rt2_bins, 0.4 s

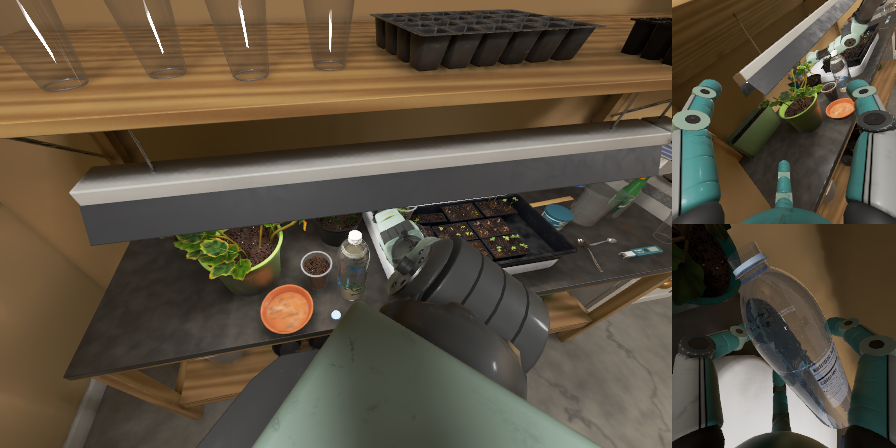R 478 -841 122, 51 -74 -43, -54 -67 50, 79, tips 0 -43 146, 49 31 146, -39 15 146. L 523 125 391, 0 -100 -7, -100 0 -5, 142, tips 0 82 147, 71 -41 147, -71 -41 147. Camera 72 -69 719, 40 -58 -71, -82 -57 0

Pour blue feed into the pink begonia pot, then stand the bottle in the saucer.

0 127 127 132 123 137 133 139 128 128 128 128 128 128 128 128 128 128 128 128 128 128 128 0 128 128 128 128 128 128 128 128 128
